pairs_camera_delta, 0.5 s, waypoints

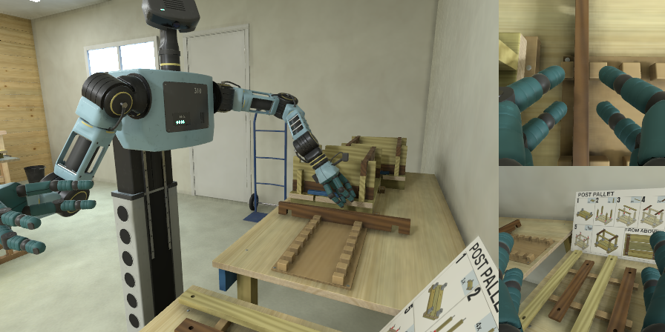R -283 70 454, 100 6 -1, -2 32 -95, 112, tips 19 -66 131, 19 66 131, -19 66 131, -19 -66 131. L 314 106 971, 57 81 -12, -45 19 -87, 28, tips 19 22 131, 19 -22 131, -19 -22 131, -19 22 131. Base. Camera 399, -1 -98 -20

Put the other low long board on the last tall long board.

R: position x=+0 y=+0 z=+0 rotation rx=-0.1 ry=+0.0 rz=+0.0 | L: position x=+2 y=+53 z=+11 rotation rx=-0.4 ry=+0.0 rz=-0.2 grip=-1 thumb thumb_x=+0 thumb_y=-1 thumb_z=+0 middle middle_x=+0 middle_y=+0 middle_z=+0 ring ring_x=+0 ring_y=+0 ring_z=+0 | base forward=+0 left=+0 turn_left=+0.0
